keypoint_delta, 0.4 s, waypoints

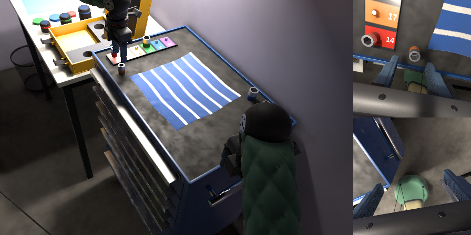R 193 590 326, 0 100 0, 35 0 -94, 110. L -145 645 851, 0 100 0, 55 1 -83, 50. Base. Camera 1688, 7 75 66, 100 -9 0

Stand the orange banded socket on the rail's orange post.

R499499500500500500500500500 L504556496500499500500500500 B500500500
